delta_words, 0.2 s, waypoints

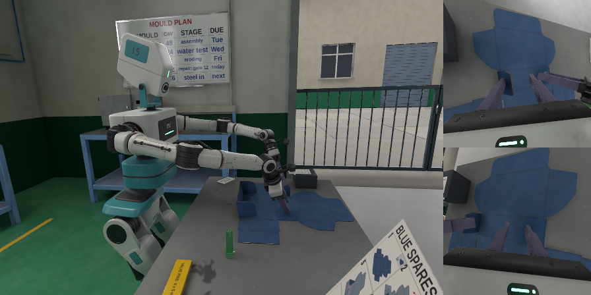R 261 509 1001, 40 85 33, -13 41 -90, 45. L 280 468 1137, 24 85 -48, -13 -46 -88, 68. Base. Camera 544, -1 23 97, 100 4 0

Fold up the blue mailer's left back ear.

R left 1 down 8 away 2 tipaway 1 open 1 L left 1 down 14 near 18 tipaway 1 close 24 B500500500
